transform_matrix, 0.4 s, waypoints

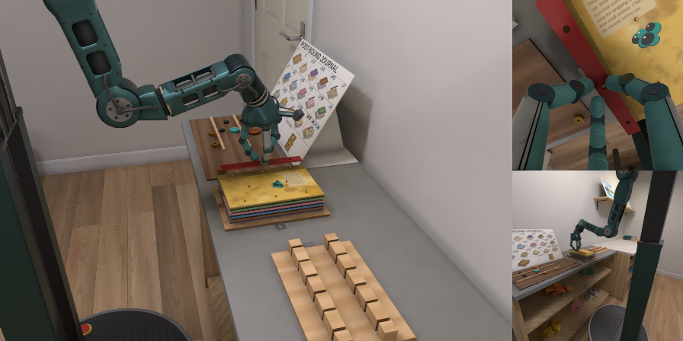R 477 38 94, 1 -4 -100, -87 -50 1, 17, tips 0 -14 151, 17 10 153, -15 8 151. Base. Camera 212 -948 630, 21 84 -49, 97 -25 0
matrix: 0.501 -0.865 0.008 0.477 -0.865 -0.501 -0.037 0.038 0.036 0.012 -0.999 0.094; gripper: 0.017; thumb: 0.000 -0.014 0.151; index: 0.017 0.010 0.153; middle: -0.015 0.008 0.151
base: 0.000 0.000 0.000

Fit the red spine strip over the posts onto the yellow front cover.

matrix: 0.499 -0.867 0.010 0.476 -0.865 -0.499 -0.049 0.033 0.047 0.016 -0.999 0.090; gripper: 0.003; thumb: 0.000 -0.013 0.151; index: 0.011 0.006 0.150; middle: -0.012 0.007 0.150
